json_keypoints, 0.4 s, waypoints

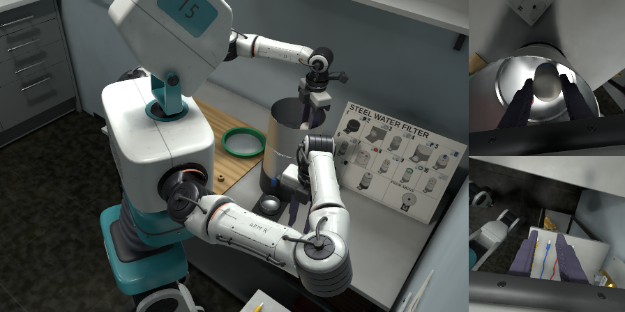R 332 -254 273, 0 0 -100, 54 -84 0, 32. L 560 82 272, 0 -1 -100, -10 -100 1, 46. Base. Camera -148 -803 1119, 34 67 -66, 91 -41 5
{"right": {"points": [332.2, -253.4, 393.3, 317.5, -231.6, 273.3, 345.9, -275.6, 273.3]}, "left": {"points": [560.1, 83.2, 392.3, 557.1, 49.6, 272.6, 563.5, 115.0, 272.1]}, "base": [0.0, 0.0, 0.000]}

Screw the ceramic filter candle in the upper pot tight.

{"right": {"points": [332.4, -253.4, 393.1, 317.6, -231.6, 273.2, 346.1, -275.6, 273.1]}, "left": {"points": [560.5, 83.2, 382.3, 544.6, 59.2, 262.5, 576.0, 105.2, 262.1]}, "base": [0.1, 0.0, 0.000]}
